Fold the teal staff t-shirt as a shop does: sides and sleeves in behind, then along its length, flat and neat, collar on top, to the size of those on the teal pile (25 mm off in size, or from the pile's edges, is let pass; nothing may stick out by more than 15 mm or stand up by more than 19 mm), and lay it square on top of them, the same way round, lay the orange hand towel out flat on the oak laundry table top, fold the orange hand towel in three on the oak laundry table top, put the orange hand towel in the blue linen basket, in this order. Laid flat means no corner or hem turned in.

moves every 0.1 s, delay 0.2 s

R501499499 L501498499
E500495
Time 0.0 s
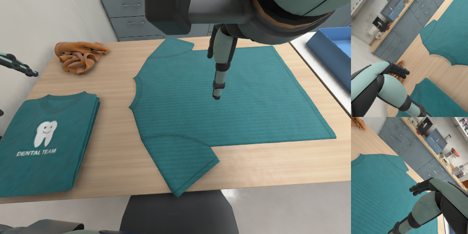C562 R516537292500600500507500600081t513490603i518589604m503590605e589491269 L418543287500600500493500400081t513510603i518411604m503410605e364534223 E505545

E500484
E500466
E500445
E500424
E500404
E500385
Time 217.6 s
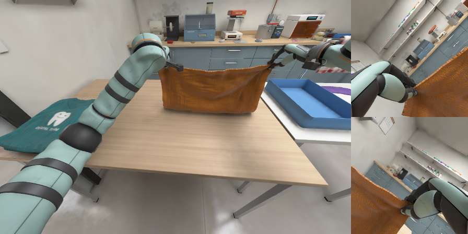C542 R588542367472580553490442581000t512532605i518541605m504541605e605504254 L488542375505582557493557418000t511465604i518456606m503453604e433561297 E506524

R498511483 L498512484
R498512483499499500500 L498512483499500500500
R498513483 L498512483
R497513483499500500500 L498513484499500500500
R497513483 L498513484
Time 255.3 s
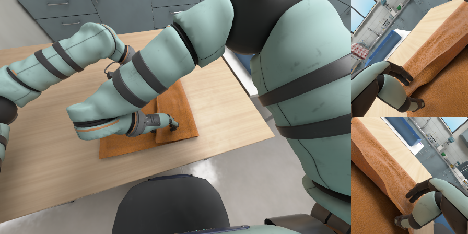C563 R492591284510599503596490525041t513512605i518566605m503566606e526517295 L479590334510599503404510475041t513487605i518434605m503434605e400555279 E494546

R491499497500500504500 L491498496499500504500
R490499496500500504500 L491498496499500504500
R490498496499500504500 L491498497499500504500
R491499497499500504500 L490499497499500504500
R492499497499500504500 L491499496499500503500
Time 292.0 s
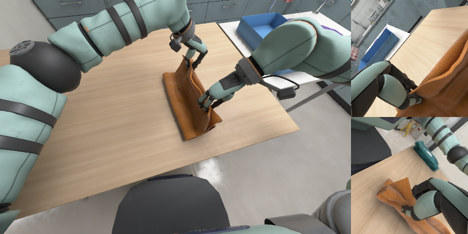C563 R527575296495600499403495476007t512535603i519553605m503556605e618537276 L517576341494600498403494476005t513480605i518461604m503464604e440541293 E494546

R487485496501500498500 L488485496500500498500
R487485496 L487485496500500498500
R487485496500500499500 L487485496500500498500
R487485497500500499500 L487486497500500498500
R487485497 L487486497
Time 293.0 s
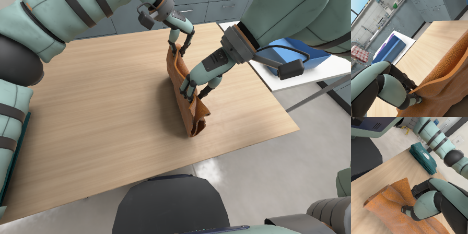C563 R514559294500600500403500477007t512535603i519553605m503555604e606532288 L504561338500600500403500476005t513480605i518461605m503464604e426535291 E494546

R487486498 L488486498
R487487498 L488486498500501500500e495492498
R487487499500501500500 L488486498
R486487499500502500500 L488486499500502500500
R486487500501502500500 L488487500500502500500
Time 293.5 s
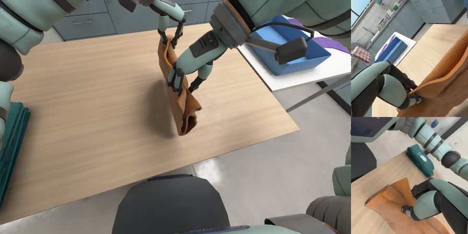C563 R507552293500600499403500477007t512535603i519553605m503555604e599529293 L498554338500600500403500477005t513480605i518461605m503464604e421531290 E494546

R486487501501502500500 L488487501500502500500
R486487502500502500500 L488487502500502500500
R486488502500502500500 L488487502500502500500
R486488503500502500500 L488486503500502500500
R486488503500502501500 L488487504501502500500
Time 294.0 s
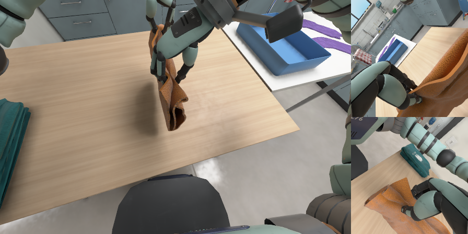C563 R499545294501600500402501481007t512535603i520553605m503555604e591524296 L491547339500600499402500481005t513480605i518461605m503464604e419528289 E494546

R486488504500502501500 L488487504501502500500
R486488505501502500500 L488487505500502500500
R485488505501502500500 L487487506500502500500
R485489505500502500500 L488488506500502500500
R486490505500502500500 L489489506500502501500
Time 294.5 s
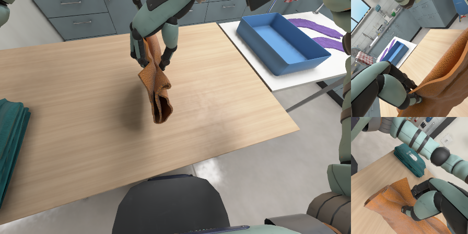C563 R491539297501600500401501484007t512535603i520553605m503555604e582520299 L484540342501600500401501484004t513479605i518461605m503464604e419525288 E494546

R487490506500502501500 L489489506500502501500
R489491505500502501500 L490490506501502500500
R490493504 L492491505
R491493503501501500500 L493492504500501500500
R493494503 L494493503500501500500
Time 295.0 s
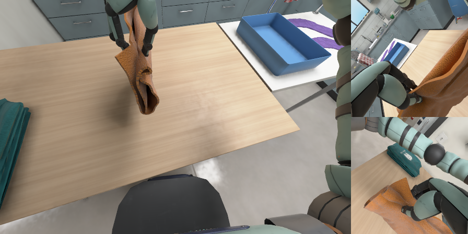C563 R484535301501600499401500488007t511535603i520553605m503555604e574517300 L478535346501600500401501488004t513479605i518460605m503464604e422522288 E494546

R495496502500501500500 L496495502
R496496501 L497496501
R498497500
L500497499500501500500
hold
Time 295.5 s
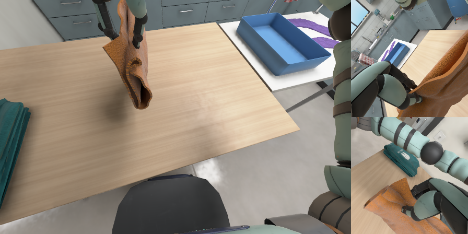C563 R480532302501600499401501489007t511535603i520553605m503555604e570515300 L475533348501600500401501489004t513479605i518460605m503464604e424519288 E494546

hold
hold
L500499498
hold
R501499498 L500499498
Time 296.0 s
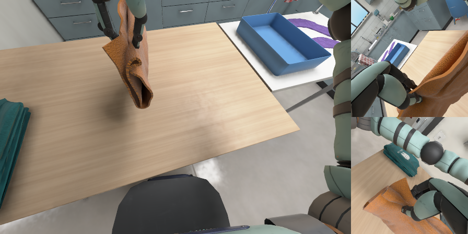C563 R480533302501600499401501489007t511535603i520553605m503555604e570515300 L476533348501600500401501490004t513479605i518460605m503464604e425519288 E494546

hold
hold
hold
hold
hold
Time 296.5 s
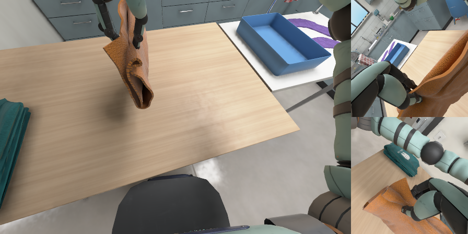C563 R481533302501600499401501489007t511535603i520553605m503555604e570515300 L476533348501600500401501490004t513479605i518460605m503464604e425519288 E494546

hold
hold
B500499500
B500495501
B500489502
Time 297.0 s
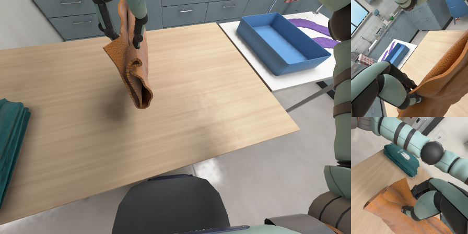C563 R481533302501600499401501489007t511535603i520553605m503555604e570515300 L476533348501600500401501490004t513479605i518460605m503464604e425519288 E494546

B500483503
B501477504
B501472505
B501467505
B501462506
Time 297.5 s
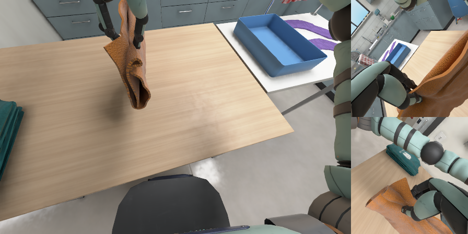C563 R481533302501600500401501489007t511535603i519553605m503555604e570515300 L476533348501600500401501490004t513479605i518460605m503464604e424519289 E494546

B501457507
B501453508
B501449508
B501446509
B502442510
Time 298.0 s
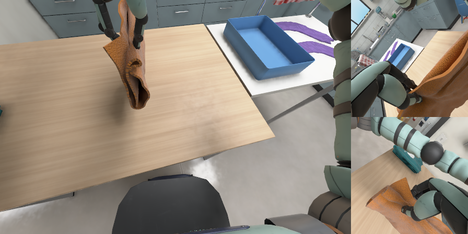C563 R481533302501600499401501489007t511535603i519553605m503555604e568515300 L476533348501600500401501490004t513479605i518460605m503464604e423519288 E494546

B502439510
B502436511
B502433511
B502431511
B502430512
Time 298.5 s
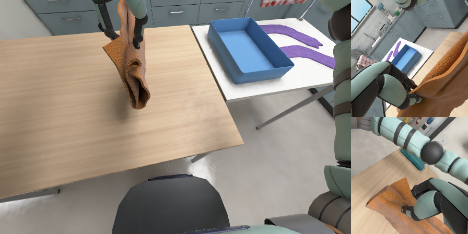C563 R481533302501600499401501489007t512535603i519553605m503555604e567515300 L476533348501600500401501490004t513479605i518460605m503464604e422519288 E494546

B502430512
B502429512
B502428512
B502428512
B502429512
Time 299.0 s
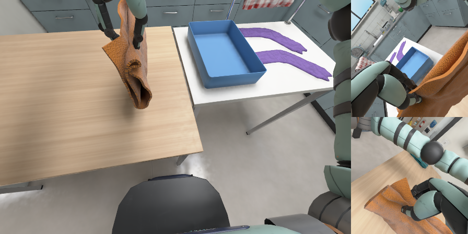C563 R481533302501600499401501489007t512535603i519553605m503555604e567515300 L476533348501600500401501490004t513479605i518460605m503464604e422519288 E494546

B502430511
B501432511
B501434511
Lt504465486 B502436511
B502439510
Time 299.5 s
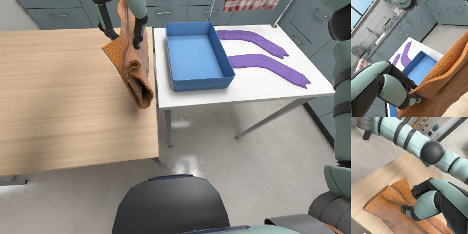C563 R481533302501600499401501489007t512535603i519553605m503555604e570515300 L475533348501600500401500490004t513479605i518460605m503464604e425519288 E494546

B502442509
B502446509
B501450509
B501453508
B501458507
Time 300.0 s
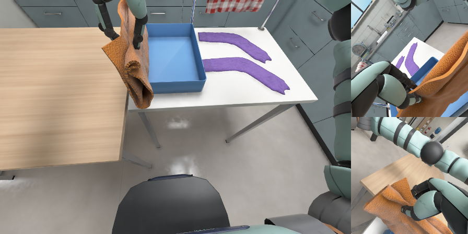C563 R481533302501600499401500489007t513535603i519553605m503555604e567515300 L475533348500600499400500490004t512479605i518460605m503463604e422519288 E494546

B501463506
B501468505
B501473505
B500478504
B500483503
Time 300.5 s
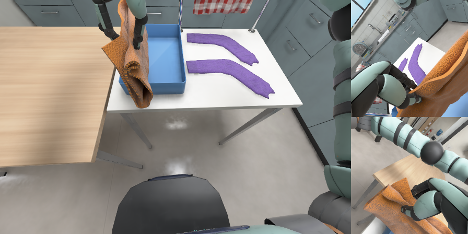C563 R481533302501600499401500489007t513535603i519553605m503555604e568515300 L475533348500600500401500490004t512479605i518460605m503463604e423519288 E494546

B500489502
B500495501
hold
hold
hold
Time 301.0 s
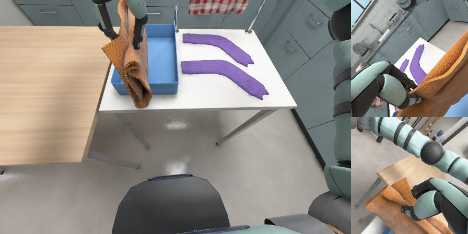C563 R480533302501600499401500489007t513535603i519553605m503555604e570515300 L475533348500600500401500490004t512479605i518460605m503463604e424519288 E494546

hold
hold
hold
hold
hold
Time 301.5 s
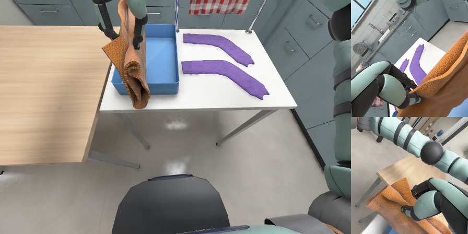C563 R481533302501600499401501489007t513535603i519553605m503555604e570515300 L476533348501600500401501490004t512479605i518460605m503463604e425519288 E494546

hold
hold
hold
hold
hold
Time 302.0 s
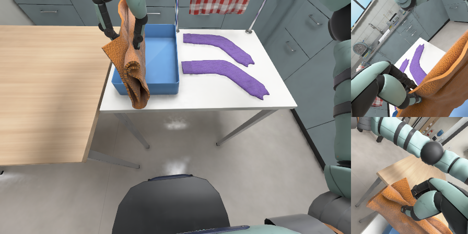C563 R481533302501600499401501489007t513535603i519553605m503555604e570515300 L476533348501600500401501490004t512479605i518460605m503463604e425519288 E494546

hold
hold
B505500500
B515500500
B527500500
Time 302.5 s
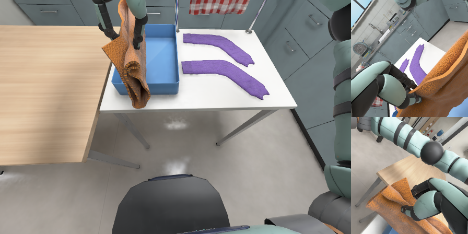C563 R481533302501600500401501489007t513535603i519553605m503555604e570515300 L476533348501600500401501490004t512479605i518460605m503463604e425519288 E494546

B537500501
B545500501
B549500500
B549501500
B546501501
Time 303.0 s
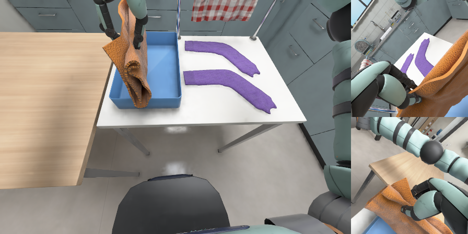C563 R481533303501600499401501489007t513535603i519553605m503555604e570515298 L475533349501600499401501490004t512479605i518460605m503463604e426519286 E494546

B541500501
B532500500
B521500500
B509500500
hold
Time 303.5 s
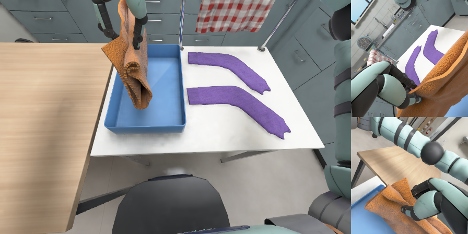C564 R481533302501600499401501489007t513535603i519553605m503555604e571515298 L476533348501600499400501490004t512479605i518460605m503463604e425519286 E494546

hold
hold
hold
hold
hold
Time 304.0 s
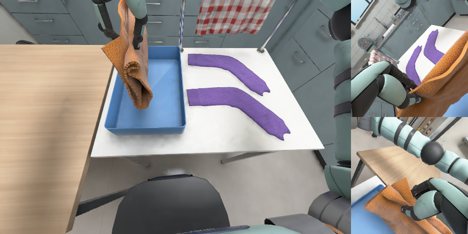C563 R481532302501600500401501489007t513535603i519553605m503555604e570515301 L476532348501600500400501490004t512479605i518460605m503463604e425519289 E494546

hold
hold
hold
hold
L500499499
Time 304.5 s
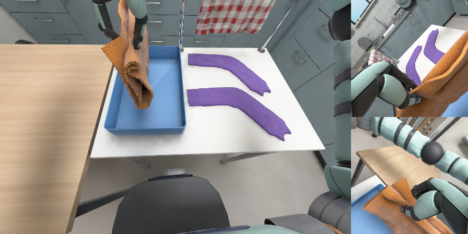C563 R481533302501600500401501489007t513535603i519553605m503555604e570515301 L476533348501600500400501490004t512479605i518460605m503463604e425519289 E494546

hold
hold
hold
hold
hold
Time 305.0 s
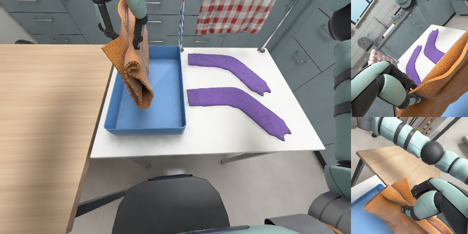C563 R481533302501600500401501489007t513535603i519553605m503555604e570515300 L476533348501600500400501490004t512479605i518460605m503463604e425519288 E494546

hold
R499499499 L499500498
R497500498 L497501498
R495502498 L495502498e501507503
R494503499 L494502498e501509503
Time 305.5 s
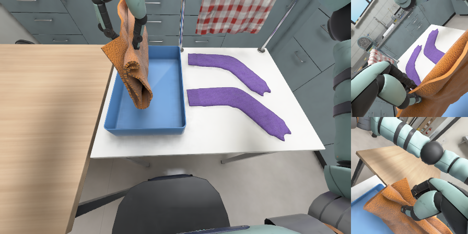C563 R480533302501600499401501489007t513535603i519553605m503555604e570515300 L475533348501600500401501490004t512479605i518460605m503463605e424519288 E494546

R493503499500501500500 L494504498500501500500
R492504498 L493505498
R491506498 L491507498
R490507498501501501500 L491507498
R489508499 L490508499500501500500
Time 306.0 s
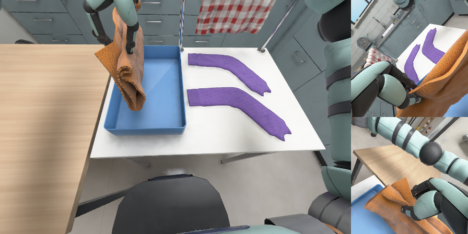C563 R476536302501600499401501490007t513535603i519553605m503555604e567516301 L471536348501600500400501491004t512479605i518460605m503463605e422523288 E494546

R489509499500501500500 L490510499
R490509499 L491510498
R490509498 L492510498501501501500
R491510498500501501500 L493509498
R493510498 L493510498500501500500
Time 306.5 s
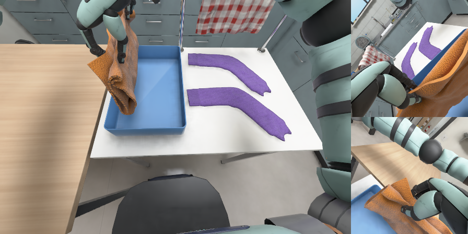C563 R470541302501600500400501492007t513535603i519553605m503555604e563518302 L466542348500600500400500492004t512479605i518460605m503463605e417527288 E494546

R493510499 L494511498
R493511499501501501500 L494512498
R494511498 L494511498500500501500
R494512498500500501500 L494512498500500502500
R494513498 L495513499
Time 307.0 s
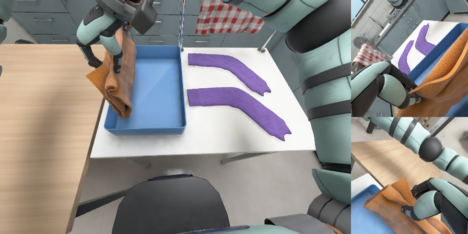C563 R465548302500600500400500493007t513535603i519553605m503555604e559522303 L462549347500600500400500493004t512479605i518460605m503463604e413532287 E494546

R495513499500501501500 L496513499500501501500
R496513498500501502500 L497512498
R497513498 L498512498500500501500
R499512499500500501500 L500512499500500502500
R501512499500500501500 L502511499500500502500
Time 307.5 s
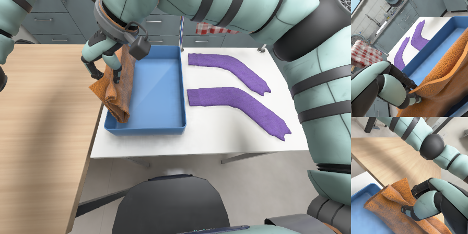C563 R462556302498600500400498494007t512535603i519553605m503555604e558527304 L459557347498600500400498494004t512479605i518460605m503463604e410537286 E494546

R504512499500500502500 L506511499500500503500
R508511499 L509511499500500503500
R511511499500500501500 L511510499500500503500
R511510499 L512509499500500503500
R511509499500500501500 L512509499500500503500
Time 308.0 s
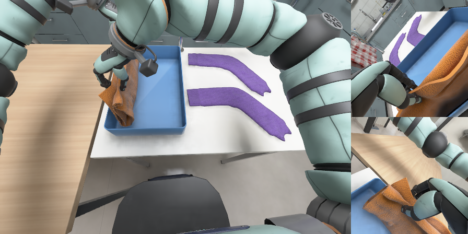C563 R464564302495600500400495494007t512535603i519553605m503555605e560532305 L462564348493600500400493494004t512479605i518460605m503463604e411540286 E494546

R512509499500500502500 L511509499500500503500t504465485
R512509499 L511508499500500503500
R512508499500500501500 L513507499500500502500
R513508500500500502500 L513507499500500502500
R513508499 L512507499500500503500
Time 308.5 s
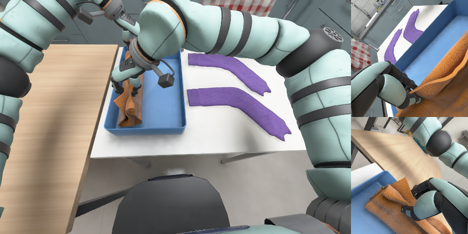C563 R470570302493600500400493494007t512535603i519553605m503555605e567537305 L468570348488599499401488494004t512479605i518460605m503464604e415542288 E494546

R513508500500500501500 L512507499500500503500
R512507499500500502500 L512507499500500503500
R512507499 L513507499
R512508500499500501500 L513507500501500502500
R512508500 L512508499501500503500
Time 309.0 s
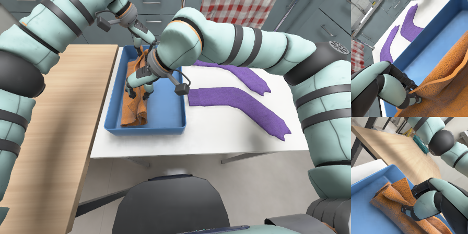C563 R477575303490599500401490494007t512535603i519553605m503555605e576542304 L474575348483599499402483494004t512479605i518461605m503464604e420543290 E494546

R512507499500499501500 L511507499500500504500
R512507499 L511506499500500503500
R511507499500500501500 L511506499500500502500
R510505499 L510506499500500502500
R508504499500500501500 L508505499500500502500
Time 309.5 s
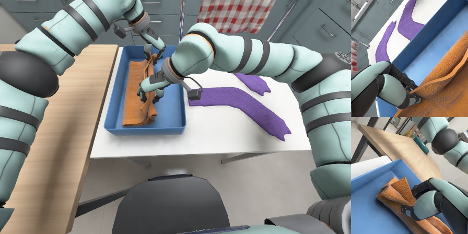C563 R483580303488599499401488494007t512535603i519553605m503555605e583546301 L481580349478598499403478494004t512479605i518461605m503464604e426545291 E494546

R507504499 L506503499500500502500
R506503499i497479491 L505502499
R504502499500500501500 L505501499501500501500
R503501499 L503500499
L501499498500500501500
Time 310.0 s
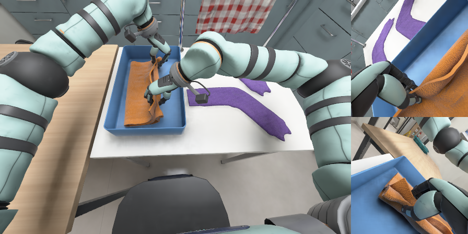C563 R487583303487599499401487494007t511535603i516554605m503555605e588549299 L485583349475597498403475494004t512479605i518461605m503464604e431545292 E494546

L500499498
hold
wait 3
L500498499
hold
hold
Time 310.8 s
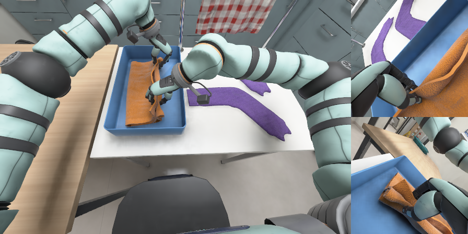C563 R488583303486599499401486494006t510535603i514553605m502555605e589549299 L485583349474597499404474494004t512480605i518461605m503464604e432545292 E494546

R501500499 L502500498500500501500
R503501499 L504501498500500502500
R505502498 L504501499500500503500
R505502498 L504501499500500504500
R505502499 L505501498500500503500
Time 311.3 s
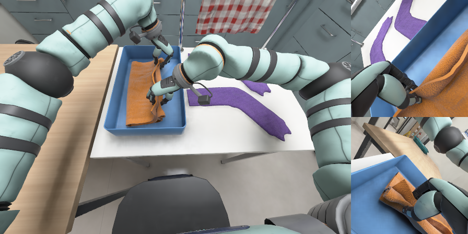C563 R489584303486599499401486494006t510535603i514553605m502555605e590550298 L487584349472596498404472495004t512480605i518461604m503464604e434545293 E494546

R505502499 L505501498500500503500
R504501499 L504501499500500503500
R503501499 L503501499500500503500
L501500498
L500499498
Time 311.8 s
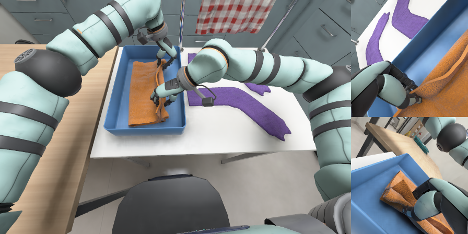C563 R492586303486599499401486494006t510535603i514553605m502555605e592550297 L489586349467594498406467495004t512480605i518461604m503464604e438544293 E494546

hold
hold
Ri503479492 Lt504465486m501508495
Rt505515493i503485495m501495498 Lt503473491i498510494m501500498
Rt503496500i502499499m501502500 Lt501490497i500490501m500484502
Rt501483502i498508500m501506501 Lt500503499i500478501m500476501
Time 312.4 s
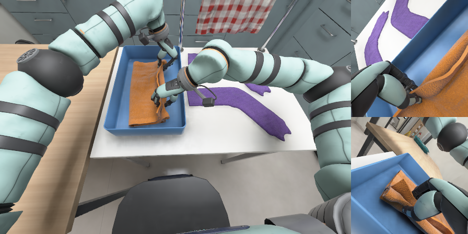C563 R492586304486599499401486494007t511535603i518553606m503555605e593551297 L489586349466594498406466495005t512480605i518461604m504464604e439544293 E494546

Rt501481501i499509499m500507500 Lt500506500i499479500m499478501
Rt501483500i500509499m500506500 Lt500509500i498482498m499483499
Rt501491500i500504500m500503500 Lt500505500i498491499m500493500
Rt500498500m500501500 Lt500501500i499498500m500498500
Rt500502500i500499500m500499500 Li500502501
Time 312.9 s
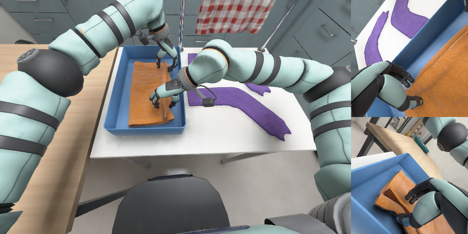C563 R492586303486599499401486494035t513515604i518563605m503563605e593551297 L489586349466594498406466495034t512484604i518437605m503437605e439544293 E494546

Ri500499500 Lm500501500
Lm500501500
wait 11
R499497499 L499497498
R499495499 L499495498
R499493499 L499493498
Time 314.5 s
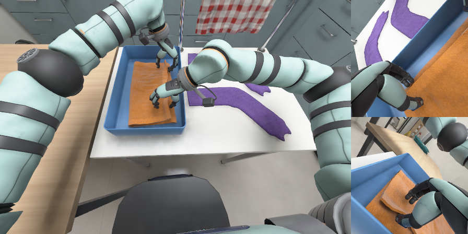C563 R492586303486599499401486494034t513516604i518563605m503562605e593551297 L489586349466594498406466495034t512484604i517437605m503438605e440544293 E494546

R499492499 L499491498
R499489498 L499488498
R499486498 L498486499
R499485499e498489502 L498484499500500499500
R499484499500500499500e497488502 L497483498500499498500
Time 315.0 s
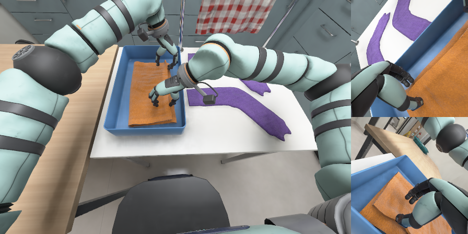C563 R492583303486599499401486494034t513516604i518563605m503562605e592549297 L489583349466594498406466495034t512484604i517437605m503438605e439542293 E494546

R499482498500501498500 L496482497501499497500
R500482498501501498500 L496482497501499496500
R500488499 L496488497500499497500
hold
hold
